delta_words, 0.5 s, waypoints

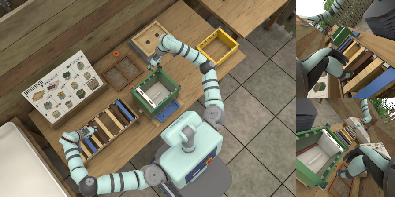R 28 1464 725, -2 100 0, -73 -1 -68, 34, tips 13 16 104, 18 62 105, 3 63 105. L -337 1531 324, 7 100 6, -74 9 -67, 26, tips 13 -20 104, 18 -59 106, 4 -59 105. Base. Camera 1740, -1 94 34, 100 1 0

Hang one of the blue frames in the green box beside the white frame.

R right 0 open 1t500500500i500500500m500500500 L left 43 down 10 near 32 tipaway 0t500500500i500500499m500500500 B500500500
